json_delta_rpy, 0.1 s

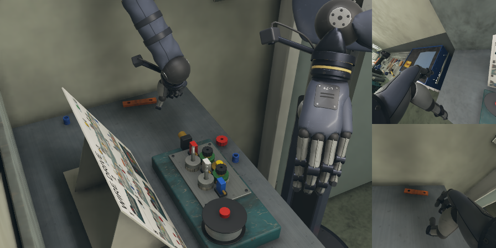R 44 -478 962, 2 -28 -96, -100 -9 0, 17, tips 17 24 106, 17 69 107, 6 43 74, -10 40 66, -21 39 59. L 503 -78 1239, 0 0 -100, -100 0 0, 96, tips 15 12 123, 21 -106 124, 4 -106 125, -13 -107 122, -28 -104 102. Camera 1074 -126 1739, -76 -20 -62, -26 97 0

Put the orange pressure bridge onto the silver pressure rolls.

{"right": {"position": {"x": -15.6, "y": -13.2, "z": -7.2}, "rotation": {"roll": -1.3, "pitch": -0.2, "yaw": 3.9}, "grip": 0.19, "thumb": {"thumb_x": -0.1, "thumb_y": 0.1, "thumb_z": 1.1}}}
